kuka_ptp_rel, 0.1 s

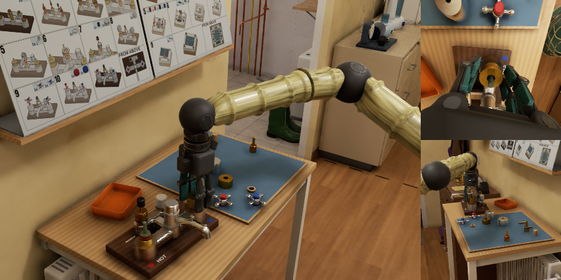R joints 116 36 70 87 111 87 -7, 827 -174 91, 0 0 -100, -80 60 0, 50. Torso joints 460. Base. Camera 577 797 781, 19 -87 -46, -97 -23 3

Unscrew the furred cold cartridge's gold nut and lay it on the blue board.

PTP_REL {A1 0.09, A2 -0.17, A3 -0.37, A4 -0.08, A5 0.22, A6 -0.23, A7 10.86}
SET_torso({t1 1.6})
